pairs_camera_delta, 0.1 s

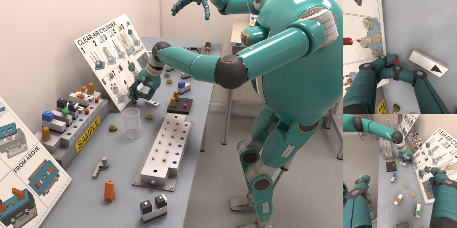R 80 -422 1241, -35 85 -39, -93 -26 27, 126, tips 0 -75 146, 12 74 147, -12 74 147. L -126 -54 1164, -40 69 60, 85 53 -4, 0, tips 0 -25 112, 12 -16 147, -12 -16 147. Base. Camera 1438, 0 -85 -53

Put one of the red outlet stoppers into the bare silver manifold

L: position x=+1 y=+2 z=+2 rotation rx=+0.0 ry=-1.0 rz=-1.1 thumb thumb_x=+0 thumb_y=-3 thumb_z=-5 index index_x=+0 index_y=+3 index_z=-1 middle middle_x=+0 middle_y=+3 middle_z=+0
